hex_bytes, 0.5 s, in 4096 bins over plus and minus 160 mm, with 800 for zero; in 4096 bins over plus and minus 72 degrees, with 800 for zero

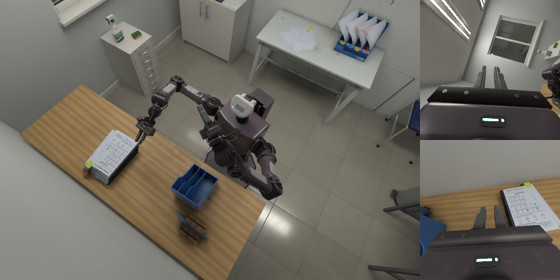R -390 1168 571, -51 56 -65, -79 0 62, 18. L -13 688 481, -46 -30 83, -5 95 32, 18. Base. Camera 2256, 3 89 45, 100 -3 0

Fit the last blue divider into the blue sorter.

800800800800800800D6A214ABB4877836586BFD69800800800
